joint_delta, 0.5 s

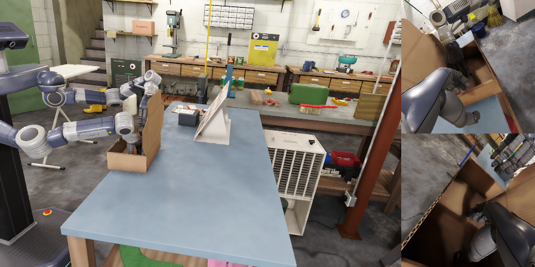R joints -6 86 -59 26 95 -83 -70, 612 74 17, 6 2 -100, -14 99 1, 81, tips 15 -1 124, 21 95 126, 4 94 125, -13 95 121, -28 95 107. L joints 46 85 -52 59 104 -100 -53, 545 267 112, -4 -10 -99, -31 95 -8, 56, tips 15 -12 124, 21 -82 125, 4 -84 127, -12 -82 122, -27 -85 109. Torso joints 395. Base. Camera 1120 -826 575, -23 90 -38, 96 27 7

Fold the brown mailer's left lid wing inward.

R498488498493497508495484t501510501i500497500m500497500r500500500l500500500 L540450536495529530638499t500500500i500500500m500502498r500500500l500500500 B500500500
